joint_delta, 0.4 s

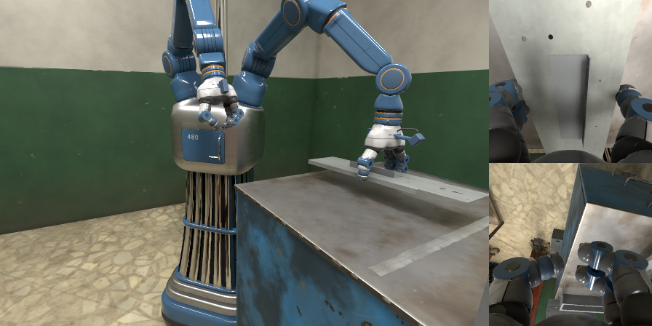R joints -52 58 -18 97 10 21 -112, 441 196 175, 21 26 -94, -81 59 -1, 13, tips 0 -18 108, 15 17 109, -15 17 109. L joints 25 56 -48 77 37 46 62, 368 596 69, 1 0 -100, 73 -69 1, 103, tips 0 63 116, 15 -63 117, -15 -63 117. Torso joints 237. Camera 1088 472 257, -92 -30 -26, -32 95 1

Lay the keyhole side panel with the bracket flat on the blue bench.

R500499500501500500500501t500500499i500500499m500501500 L587549525402504524468486t500479502i500518502m500518502
